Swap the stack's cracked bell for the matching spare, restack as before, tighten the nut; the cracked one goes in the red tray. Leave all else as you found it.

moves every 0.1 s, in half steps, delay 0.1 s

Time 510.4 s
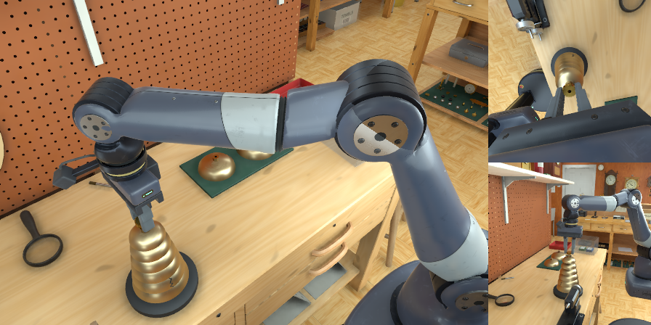C542 R451624352500600500425500567023e536559341

R502498500502392500500
R502498500502392500500
R502498500502392500500
R504498500502390500500
R504498500502392498500
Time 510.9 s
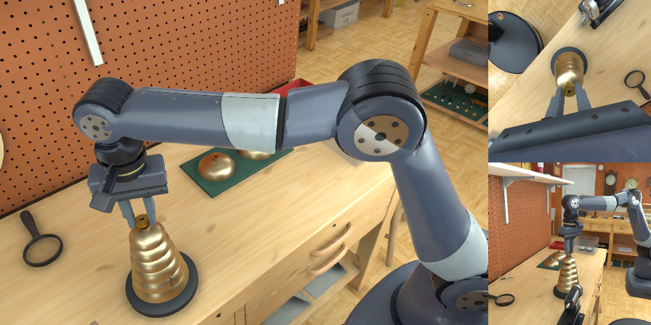C542 R451624352500600500405500468023e536559341

R504498500502390498500
R504498500502390498500
R504498500502390498500
R504498500502392498500
R504498502502392498500
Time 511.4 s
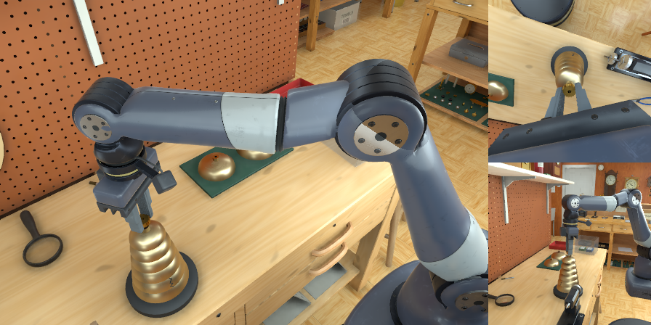C542 R451624352499600500480500402023e536559341

R504498502502392498500
R504498502502390500500
R504498502502390500500
R504498502504392500500
R504498502504390500500
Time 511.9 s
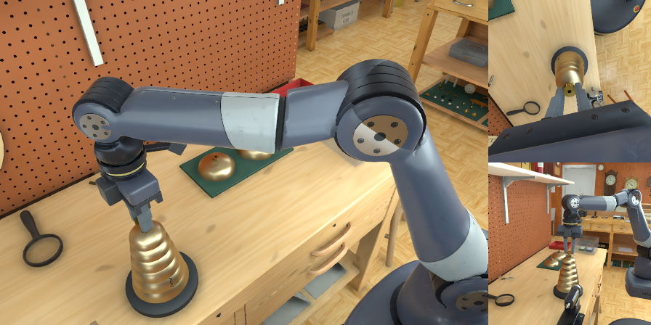C542 R451624352500600499574499433023e535559342

R504498504504390500500
R504498504502392500500
R504498504502390500500
R504498504504390500500
R502498504504392500500
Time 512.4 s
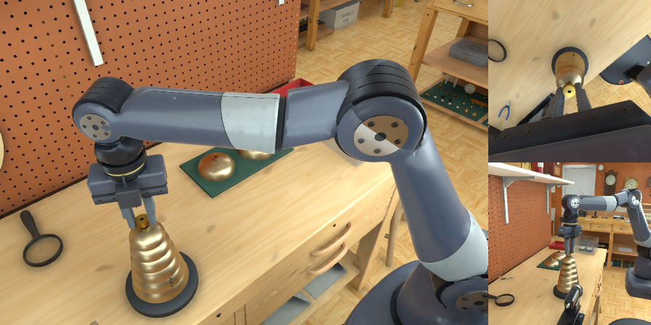C542 R451624352500600499595500530023e536559341

R502498504502392500500
R502498502502400500500
R502498502502436500500
R502498502502478500500
hold
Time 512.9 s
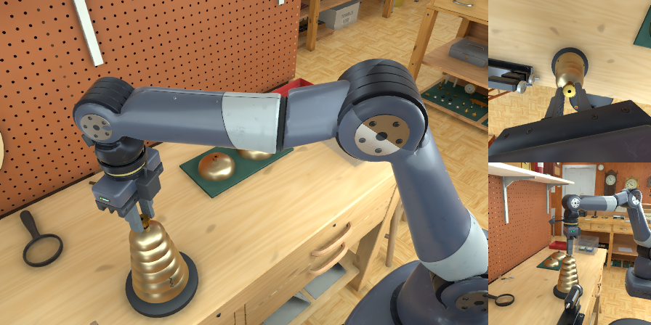C542 R451624352500600499536501593023e536558341

hold
R502500502500548500510
R502500502500594500509
R502498502500608500500
R502498500500606500500
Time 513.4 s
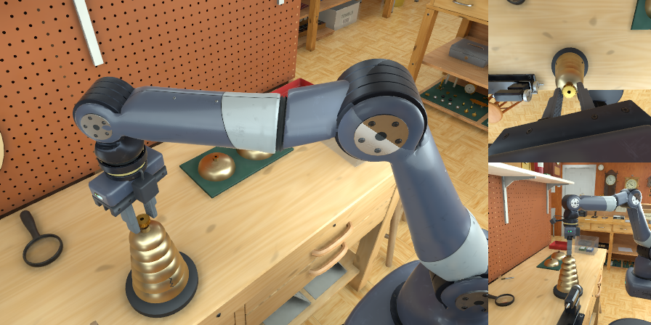C542 R451624352500600500565500576032e536559342

R502498500500608500500
R502498500500608502500
R502498500500608502500
R504498500498610500500
R502500500498610500500
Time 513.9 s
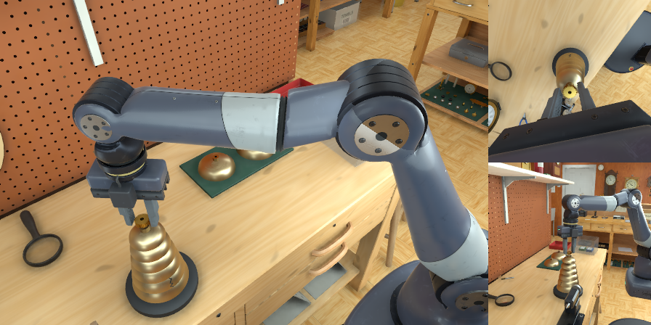C542 R451624352500600500599501483032e536559341

R502500500500612502500
R502498498500610502500
R504496500498610502500
R502498500498610500500
R502498500498610500500
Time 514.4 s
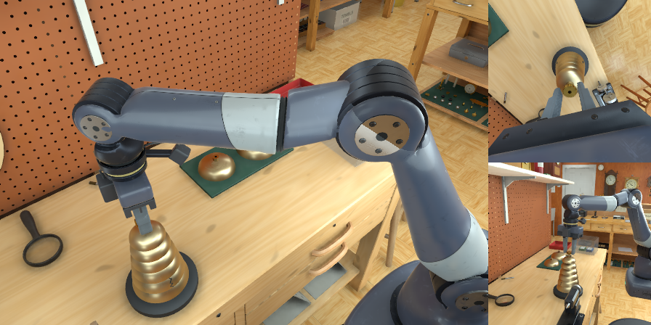C542 R451624352499600500535500406032e536558341

R502500500498610502500
R504498500500608502500
R502498500500608500500
R502498500498608500500
R502500500498610502500
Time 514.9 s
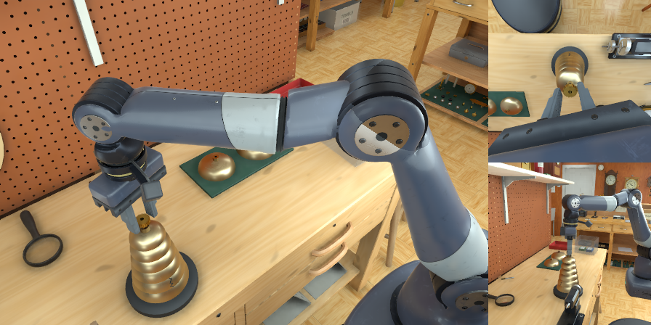C542 R451624352500600500437500422032e535559341

R502498500500608502500
R502498500500610502500
R502498500498608502500
R504498500498608502500
R504498500498608500500
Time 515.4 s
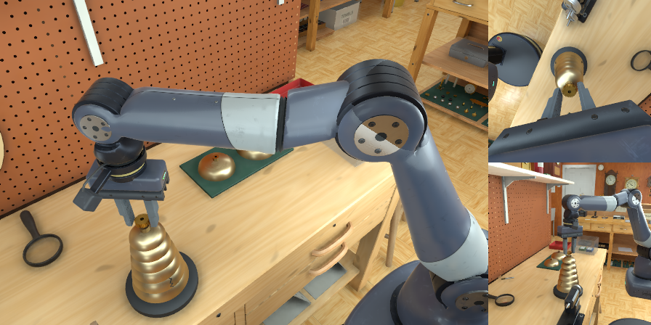C542 R451624352500600500401500516032e536559341

R502498500500608500500
R502498500500610502500
R502498500500612502500
R502498500498592500484
R502500500500516500500
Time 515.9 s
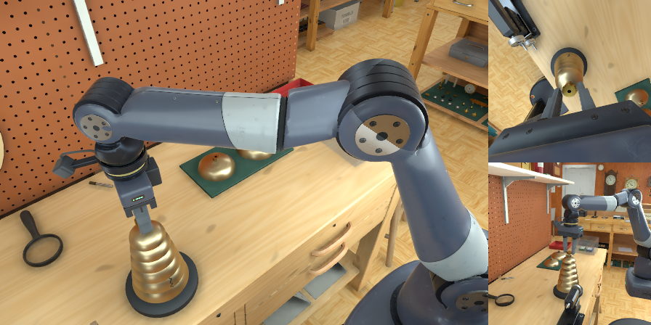C542 R451624352500600500464500593032e536558341

R502500500500434500500
R504498502500396500500
R504498502502392500500
R504498502502390500500
R504498502502392500500
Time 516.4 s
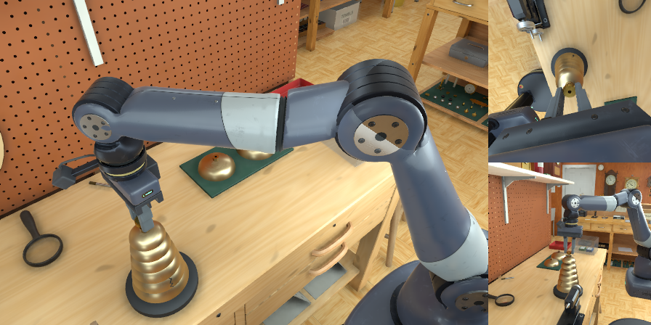C542 R451624352500600500425500566023e536559341

R504498502502392500500
R502498502502390500500
R502498502502390498500
R504498502502388500500
R504498502502390500500
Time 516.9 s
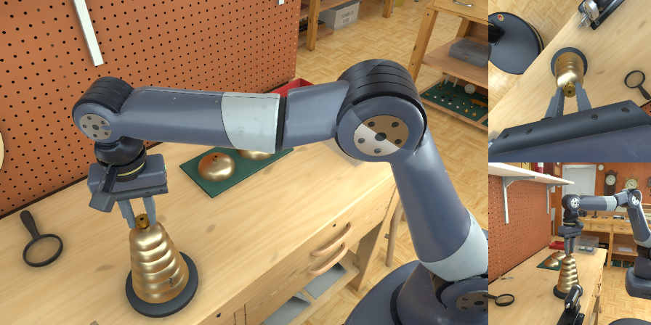C542 R451624352500600500405500469023e535559341

R504498502502392498500
R504498502502392498500
R504498502502388500500
R504498502502392500500
R504498502504390500500
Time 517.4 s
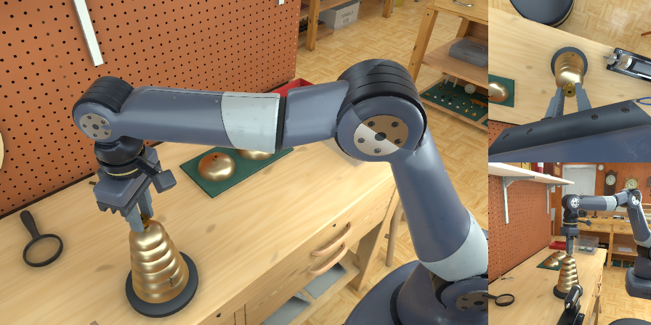C542 R451624352500600499479499402023e536559342

R504498502504392500500
R502498502504392498500
R502496502502390498500
R502496502502390500500
R504496502502390500500
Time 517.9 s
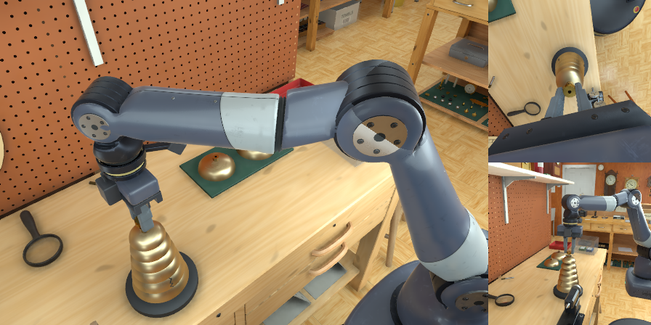C542 R451624352500600500574499432023e535559342

R504494502502390500500
R504494502502388500500
R504494502502390500500
R504492502502392500500
R504492502502392500500
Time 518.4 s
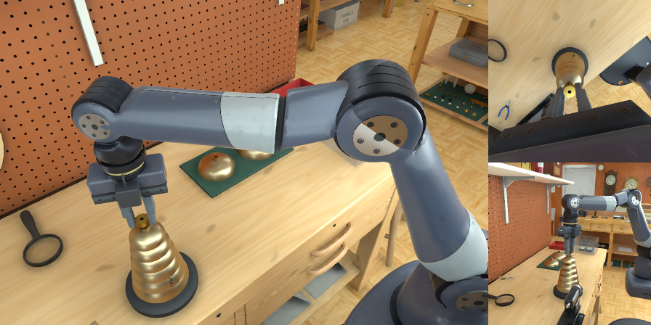C542 R451624352500600499595500531023e535559342

R504492502502392500500
R504492502502398500500
R504492502502438500500
hold
hold
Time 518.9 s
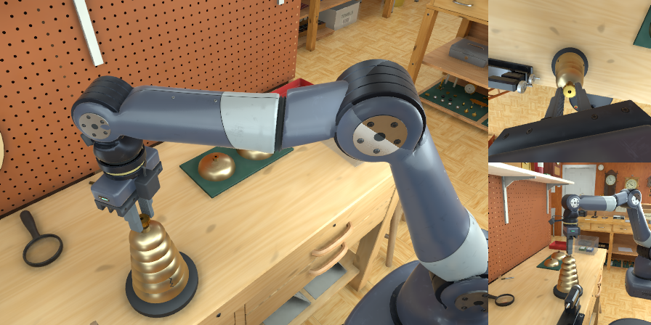C542 R451624352500600499536501593023e536559342

hold
R502498500500500500500
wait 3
R504496502502548500510
R504494502502594502508
R504494500500608502500
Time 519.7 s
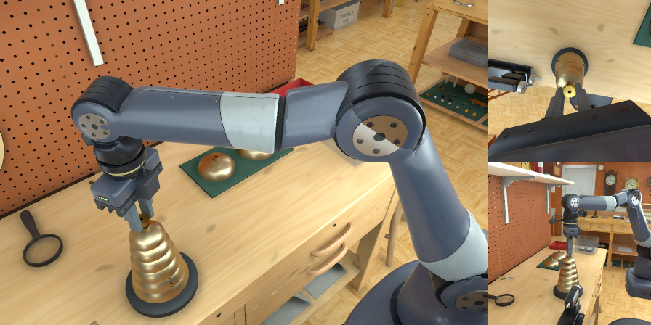C542 R451624352500600500548500588025e535559341

R502496500498610500500
R502498500498608500500
R502500500500608502500
R502500500500608502500
R502498500498610500500
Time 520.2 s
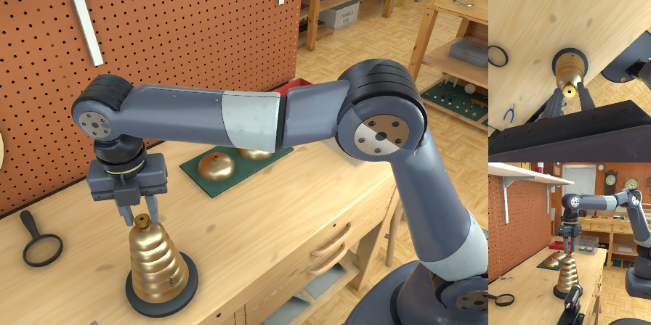C542 R451623352500600500600500504031e536558341

R502498500498610500500
R502500500500610500500
R504500500500608502500
R504498500498610502500
R502498500498610502500
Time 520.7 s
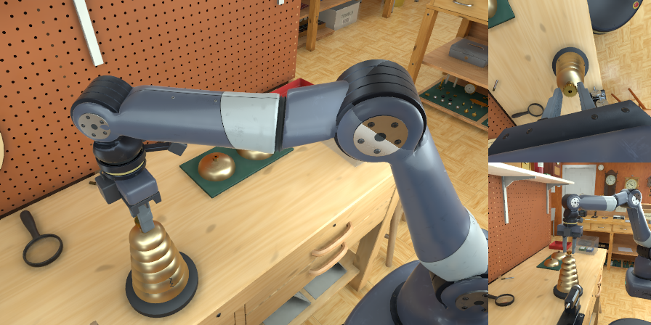C542 R451624352500600500553500416031e536559341

R502500500498610500500
R502500498498610500500
R502498500500610502500
R502498500500608502500
R502498500498608500500
